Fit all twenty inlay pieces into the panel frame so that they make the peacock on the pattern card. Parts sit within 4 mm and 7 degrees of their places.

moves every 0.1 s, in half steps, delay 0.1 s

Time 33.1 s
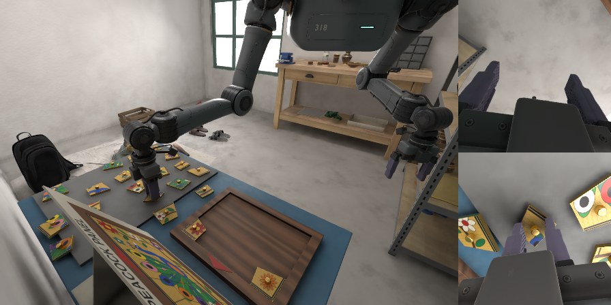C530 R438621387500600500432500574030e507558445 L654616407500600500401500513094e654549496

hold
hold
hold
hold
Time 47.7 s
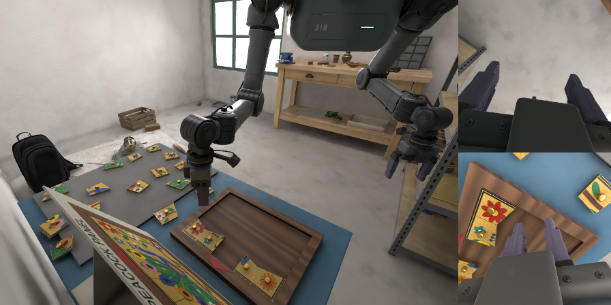C530 R482611373500600500497500600029e520562451 L655616407500600500401500513094e653549496

R478502599501528498500
R478502599503528499500
R476500598502526501500
R476500598500526500500
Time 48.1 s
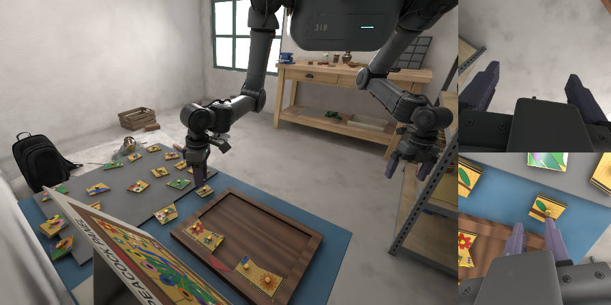C530 R477611395501600500518500598029e523564467 L654616407500600500401500513094e653549496

R479502597500526500500
R480502593502528501500
R479502584502526501500
R483506564502522501500
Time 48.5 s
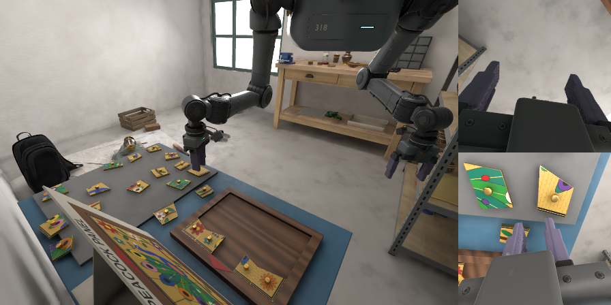C530 R473611416500600500538500592029e531563479 L655616407500600500401500513094e653549496

R490508543502516501500
R496506522500510500500
hold
hold
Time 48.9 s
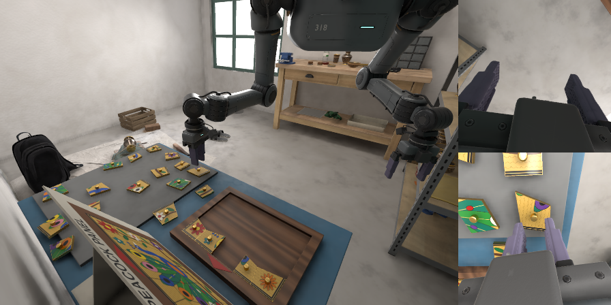C530 R471612424500600499548500588029e536562482 L655616407500600500401500513094e654549496

hold
R499512497
R499526497
R501532498
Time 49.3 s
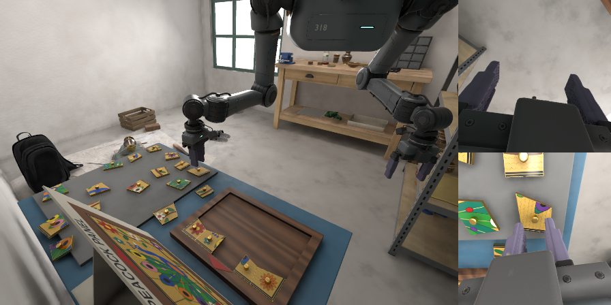C530 R471614424500600500547500588029e536562482 L654617407500600500401500513094e654549496

R501534498
R500530500
R500520500
R500510500
